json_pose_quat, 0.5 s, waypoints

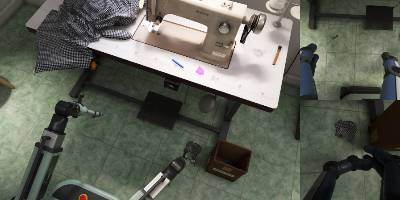R 651 -403 170, 53 -19 -82, -1 -97 22, 0, tips 0 25 111, 12 35 146, -12 35 147. L 589 170 522, 47 0 -88, -1 -100 0, 126, tips 0 75 145, 12 -74 147, -12 -74 147. Camera 147 -354 1716, 45 18 -87, 38 -93 0
{"right": {"position": [0.651, -0.403, 0.170], "rotation": [0.109, 0.954, 0.025, 0.277], "gripper": 0.000, "thumb": [0.000, 0.025, 0.111], "index": [0.012, 0.035, 0.146], "middle": [-0.012, 0.035, 0.147]}, "left": {"position": [0.589, 0.170, 0.522], "rotation": [0.002, 0.970, -0.002, 0.242], "gripper": 0.126, "thumb": [0.000, 0.075, 0.145], "index": [0.012, -0.074, 0.147], "middle": [-0.012, -0.074, 0.147]}}

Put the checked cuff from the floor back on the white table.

{"right": {"position": [0.675, -0.417, 0.111], "rotation": [0.183, 0.903, 0.314, 0.230], "thumb": [0.000, 0.027, 0.104], "index": [0.012, 0.034, 0.146], "middle": [-0.012, 0.034, 0.147]}}
